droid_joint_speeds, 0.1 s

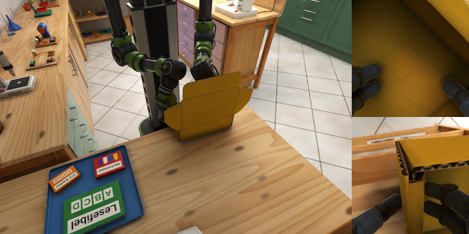R joints -23 -6 109 -33 -104 -68, 438 -128 809, 21 15 -97, 4 99 16, 20, tips 0 -16 144, 12 22 146, -12 20 146. L joints -31 5 94 -34 -80 -118, 493 42 799, -2 -2 -100, 86 51 -2, 69, tips 0 45 145, 12 -41 147, -12 -41 146. Torso joints 636. Base. Camera 1006 -332 1407, -68 26 -69, 40 92 -5

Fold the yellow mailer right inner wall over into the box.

[0.34, -0.14, 0.15, 0.46, 0.32, -0.23, 0.97, 0.000, 0.000, 0.000, 0.000, -0.014, -0.004, 0.000, -0.015, -0.009, 0.00, 0.00, 0.00, 0.00, 0.00, 0.00, 0.45, 0.000, 0.000, 0.000, 0.000, 0.000, 0.000, 0.000, 0.000, 0.000, 0.000, 0.000, 0.000, 0.00]
